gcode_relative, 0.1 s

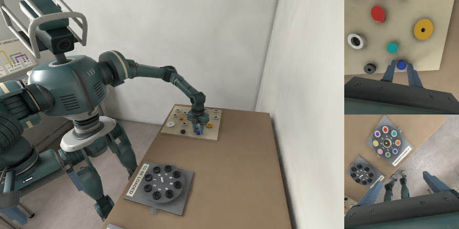R 476 -272 1165, 0 0 -100, -18 -98 0, 110. L 423 406 889, 1 -1 -100, 99 12 1, 31. Base. Camera 866 -233 1542, -58 59 -56, 75 66 -9

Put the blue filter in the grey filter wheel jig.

T2 G91 G1 X0.1 Y0.6 Z0.0 A0.0 B0.0 C0.0 S19.3
